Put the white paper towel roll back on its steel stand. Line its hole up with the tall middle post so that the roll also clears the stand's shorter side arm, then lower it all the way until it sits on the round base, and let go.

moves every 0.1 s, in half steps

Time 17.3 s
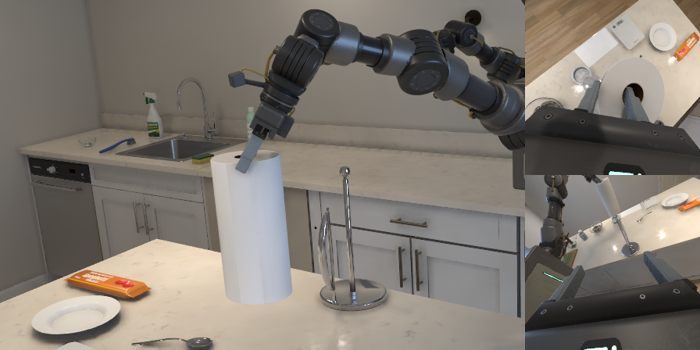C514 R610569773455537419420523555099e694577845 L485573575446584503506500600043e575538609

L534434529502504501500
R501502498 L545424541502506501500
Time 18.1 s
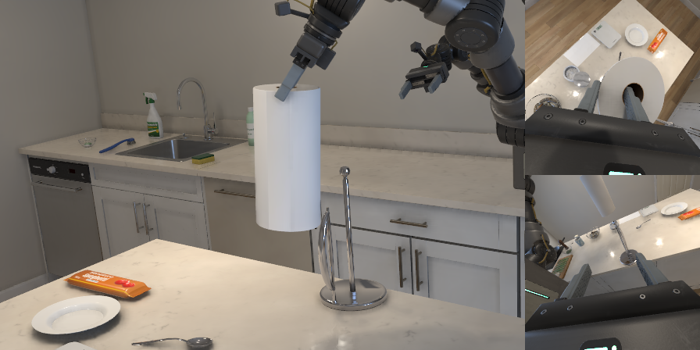C514 R600577755450532420420518558080e684584841 L507545596441580512520500598043e601518602

R454540412497506512500 L573440582504518509500e592470475
R456540413497506512500 L574444585503516507500e578480481
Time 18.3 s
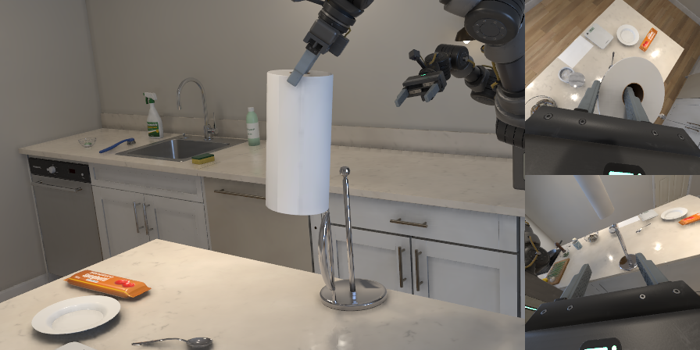C514 R596581747447529421421516559080e678588838 L514539604440578516525500597043e610515599

R456540413497508512500 L574446589503516507500
R454540412497508512500 L567454592503518507500
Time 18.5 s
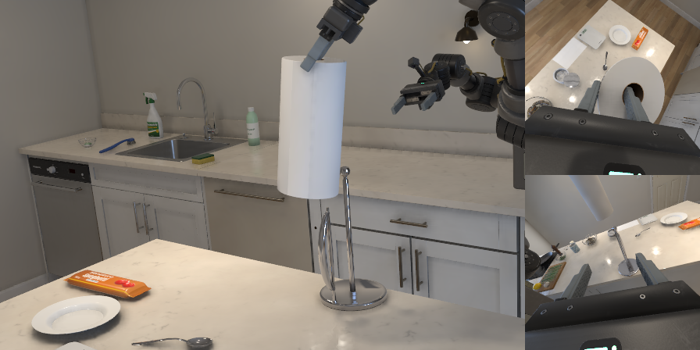C514 R592585738444526422422513561080e671593833 L522534613439577519530500595043e617514598

R451540410499508513500 L564460597504518505500
R451540410499508513500 L561466602503518502500
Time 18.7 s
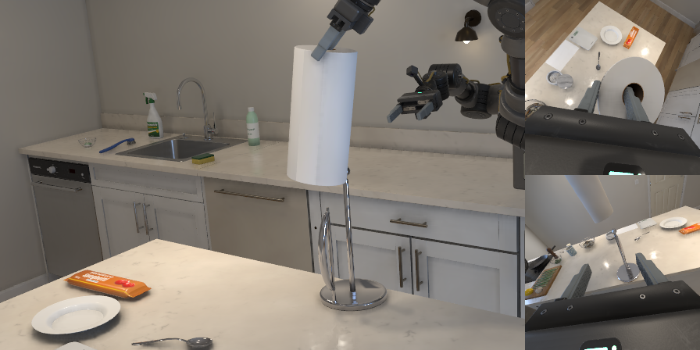C514 R587588729441524423422510562080e665597828 L528531622439576524536500593043e621513597

R451538412498508515500 L557472607502516501500
R451540412496508514500 L554480613502514501500
